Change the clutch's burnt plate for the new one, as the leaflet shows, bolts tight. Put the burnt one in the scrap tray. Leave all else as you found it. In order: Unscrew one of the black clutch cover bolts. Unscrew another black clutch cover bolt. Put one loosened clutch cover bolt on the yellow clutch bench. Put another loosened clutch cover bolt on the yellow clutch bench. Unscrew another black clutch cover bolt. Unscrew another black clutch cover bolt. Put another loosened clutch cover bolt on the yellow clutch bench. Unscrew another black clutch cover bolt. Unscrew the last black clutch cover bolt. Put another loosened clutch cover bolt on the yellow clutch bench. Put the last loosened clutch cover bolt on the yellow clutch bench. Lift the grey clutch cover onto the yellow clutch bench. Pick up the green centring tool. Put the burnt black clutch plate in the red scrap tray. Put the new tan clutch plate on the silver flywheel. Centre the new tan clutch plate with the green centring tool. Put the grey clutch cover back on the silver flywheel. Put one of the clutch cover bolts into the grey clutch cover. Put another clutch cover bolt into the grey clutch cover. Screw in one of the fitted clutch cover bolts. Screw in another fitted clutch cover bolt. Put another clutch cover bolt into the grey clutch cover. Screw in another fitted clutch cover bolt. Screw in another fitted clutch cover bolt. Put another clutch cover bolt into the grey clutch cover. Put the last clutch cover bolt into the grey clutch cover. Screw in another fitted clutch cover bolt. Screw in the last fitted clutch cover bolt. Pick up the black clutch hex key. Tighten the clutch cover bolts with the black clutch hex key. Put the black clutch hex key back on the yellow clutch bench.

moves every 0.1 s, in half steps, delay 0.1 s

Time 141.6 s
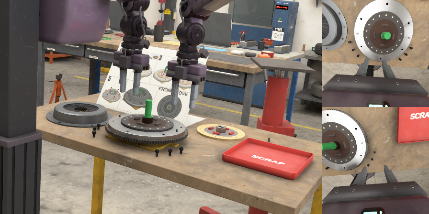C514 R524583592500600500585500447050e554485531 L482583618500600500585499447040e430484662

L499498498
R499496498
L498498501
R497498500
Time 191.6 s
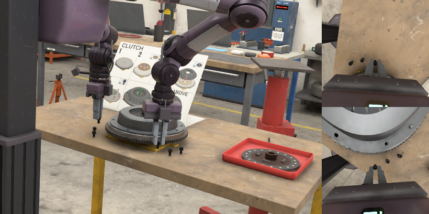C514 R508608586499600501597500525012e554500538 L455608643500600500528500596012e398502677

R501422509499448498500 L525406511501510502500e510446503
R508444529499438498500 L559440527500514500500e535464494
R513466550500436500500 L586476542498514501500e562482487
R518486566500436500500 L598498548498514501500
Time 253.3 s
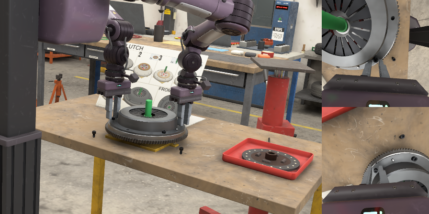C514 R529609629500600500432500427020e549511564 L469609633500600500432500426020e422493668

R500498503500434500500 L495498496500436500500
R500498503500410500500 L497498495502410499500
R499498506500396500500e498478518 L497500495500394500500
R498498504500388500500 L497500495500388500500
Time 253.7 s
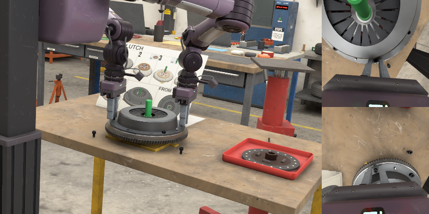C514 R529609629500600500479500402020e549510565 L468609632500600500479500402020e420498670

R496498505502392499500 L499500496500392500500
R495498503502400499480 L499500496500400500480e492528499
R495498503500426500500 L499498496501426502500
R497498500500456500500 L498498497500456500500
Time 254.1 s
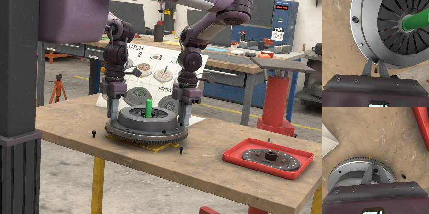C514 R529609631500600500558500419020e549504569 L469609631500600500558500419016e416506670

R499498498500492500500 L499500498500492500500
R497498500500528500500 L496500501500528500500
R499500496500564500500 L495500503500564500500
R498500494500590500500e499514496 L495500503500592500500
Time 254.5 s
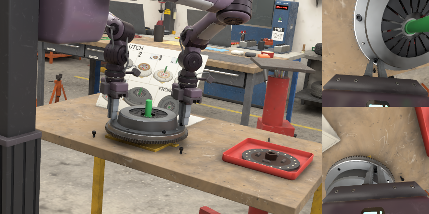C514 R529609630500600500543500410011e549506567 L469609631500600500543500410012e417505670

R498500494499606498500 L496500505502606499500
R497500492500612500500 L496500505502612499500
R495500493500608500500 L497500507500610500500
R494500495500600500510 L499500506500600500510e523462491
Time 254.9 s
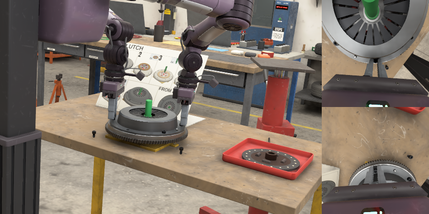C514 R529609629500600500462500407011e549510565 L469609632500600500462500408012e420498669

R495500496500576500500e499508498 L498500504500574500508
R496500498500546500500 L498500504502544499500
R497498500500506500500 L498500501502506499500
R498498501500470500500 L496498498500472500500
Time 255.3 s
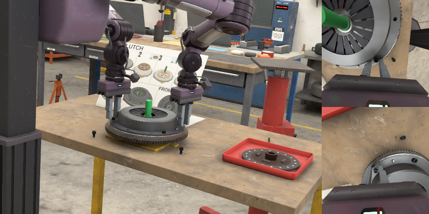C514 R529609629500600500433500426021e549511564 L469609633500600500433500426020e422493668

R500498503500436500500 L497498495500436500500
R498498504500410500500 L495498493500410500500
R498498504500394500500 L495500493500394500500
R499496506500388500500 L497500495500388500500
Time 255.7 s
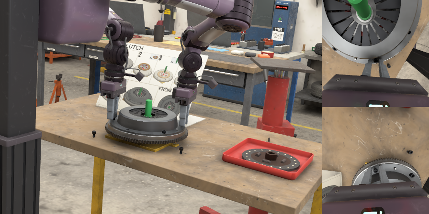C514 R529609630500600500490500401021e549508566 L468609632500600500489500401020e419500670

R496498505500392500500e497478520 L499500496500392500500
R495498503502400499480 L499498496500402500480
R497498502502426499500 L499498496500426500500
R497498500500456500500 L498500497500454500500
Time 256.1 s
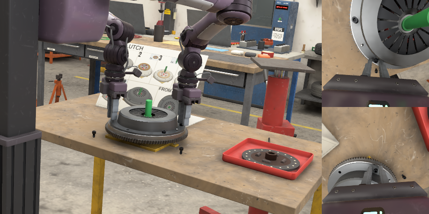C514 R529609631500600500554500416021e549505568 L468609631500600499554500416020e416506670

R497498500500492500500 L499500498500492500500
R498498497500528500500 L497498500500528500500
R499498496500564500500 L496498501502564499500
R498498494500590500500 L497498502502592499500e516468498
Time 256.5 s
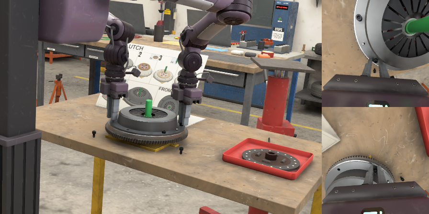C514 R529609630500600500543500410012e549506568 L468609631500600500543500410020e416505670

R498498494500606500500 L498498504500606500500
R497498492500612500500e500514493 L496498505500610500500
R495498493500608500500 L497498507500608500500
R495498493500598500510 L499498506500600500508
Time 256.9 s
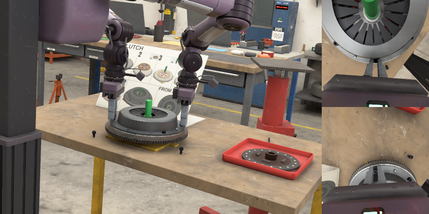C514 R529609629500600500472500404012e549508565 L468609632500600500472500404012e419499670

R495498496500574500509 L498498504500574500500
R496498498500546500500 L498498504500544500500
R497498500500508500500 L497498502502506499500
R498498501500472500500 L496498501502470499500e497502502
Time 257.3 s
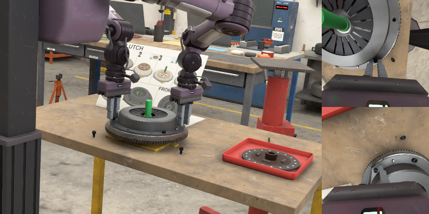C514 R529609629500600500431500427022e549511564 L469609632500600499431500428013e422494669

R500498503500436500500 L495500496500436500500
R500498503500410500500e499482516 L497500495500410500500
R499498506500394500500 L497500495500394500500
R498498504500388500500 L498498494500388500500
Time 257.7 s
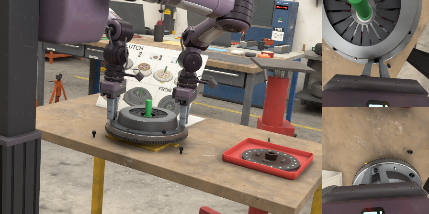C514 R529609630500600500490500401021e549508566 L468609632500600500490500401020e419500670

R495498503500392500500 L498500494500392500500
R495498503500400500479e497480517 L498500494500402500480
R497498502500424500500 L498498497500426500500
R497498502502456499500 L499498498500454500500
